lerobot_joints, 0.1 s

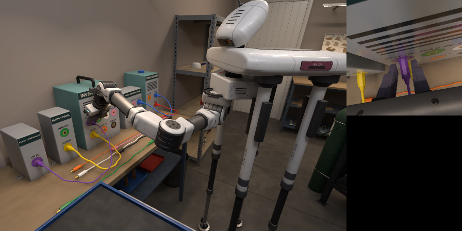R joints -48 93 75 102 93 71 -15, 830 -106 161, 43 -37 -82, -65 -76 0, 24. Torso joints 595. Base. Camera 610 783 558, -19 -90 -39, -98 19 3
{"j1.pos": -47.8, "j2.pos": 92.8, "j3.pos": 74.7, "j4.pos": 101.9, "j5.pos": 92.7, "j6.pos": 70.7, "j7.pos": -15.2, "grip.pos": 22, "t1.pos": 594.7, "forward.pos": 0.0, "left.pos": 0.0, "turn_left.pos": 0.0}

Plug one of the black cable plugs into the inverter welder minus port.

{"j1.pos": -48.8, "j2.pos": 94.7, "j3.pos": 72.8, "j4.pos": 102.8, "j5.pos": 91.0, "j6.pos": 72.3, "j7.pos": -17.1, "grip.pos": 28, "t1.pos": 594.8, "forward.pos": -0.1, "left.pos": 0.1, "turn_left.pos": 0.0}
